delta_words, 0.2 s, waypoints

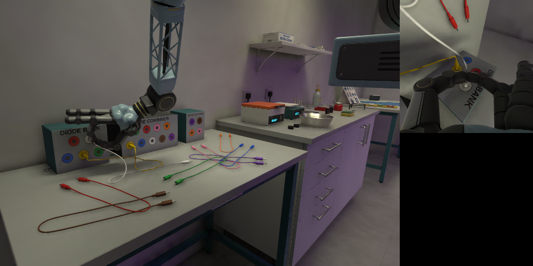R -357 227 785, -81 55 -22, -43 -80 -41, 0, tips 0 -11 158, 30 115 165, 0 8 161, -30 116 165. Camera 330, 0 24 97, 100 -2 0

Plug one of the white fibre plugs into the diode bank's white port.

R away 1 tipaway 0 open 6t500491500i500508493m500509499r500505495
